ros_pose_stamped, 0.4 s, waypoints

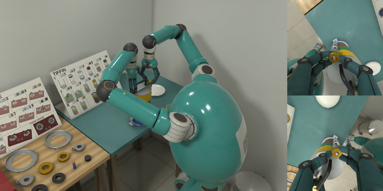R 342 -144 1105, -1 -1 -100, -99 -16 2, 16, tips 0 -15 144, 12 19 146, -12 17 146. L 390 -19 1101, -2 1 -100, 60 -80 -2, 16, tips 0 17 144, 12 -20 146, -12 -13 145. Base. Camera -191 1120 1945, 34 -75 -57, -91 -41 0
right_pose: {position: {x: 0.3417, y: -0.1440, z: 1.1050}, orientation: {x: 0.761, y: -0.649, z: 0.000, w: 0.010}}
right_gripper: {position: 0.0160}
right_thumb: {thumb_x: 0.0000, thumb_y: -0.0152, thumb_z: 0.1443}
right_index: {index_x: 0.0115, index_y: 0.0191, index_z: 0.1458}
right_middle: {middle_x: -0.0115, middle_y: 0.0167, middle_z: 0.1457}
left_pose: {position: {x: 0.3901, y: -0.0187, z: 1.1011}, orientation: {x: -0.949, y: -0.316, z: 0.006, w: 0.009}}
left_gripper: {position: 0.0161}
left_thumb: {thumb_x: 0.0000, thumb_y: 0.0169, thumb_z: 0.1441}
left_index: {index_x: 0.0115, index_y: -0.0199, index_z: 0.1463}
left_middle: {middle_x: -0.0115, middle_y: -0.0128, middle_z: 0.1451}
base: {forward: 0.0000, left: 0.0000, turn_left: 0.000}

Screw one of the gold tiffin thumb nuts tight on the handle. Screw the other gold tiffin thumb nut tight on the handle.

right_pose: {position: {x: 0.3427, y: -0.1441, z: 1.1051}, orientation: {x: 0.758, y: -0.652, z: 0.001, w: 0.007}}
right_gripper: {position: 0.0019}
right_thumb: {thumb_x: 0.0000, thumb_y: 0.0128, thumb_z: 0.1293}
right_index: {index_x: 0.0115, index_y: -0.0079, index_z: 0.1328}
right_middle: {middle_x: -0.0115, middle_y: -0.0067, middle_z: 0.1354}
left_pose: {position: {x: 0.3920, y: -0.0156, z: 1.0970}, orientation: {x: -0.950, y: -0.313, z: 0.007, w: 0.006}}
left_gripper: {position: 0.0156}
left_thumb: {thumb_x: 0.0000, thumb_y: 0.0180, thumb_z: 0.1442}
left_index: {index_x: 0.0115, index_y: -0.0209, index_z: 0.1463}
left_middle: {middle_x: -0.0115, middle_y: -0.0139, middle_z: 0.1451}
base: {forward: 0.0001, left: 0.0000, turn_left: 0.000}
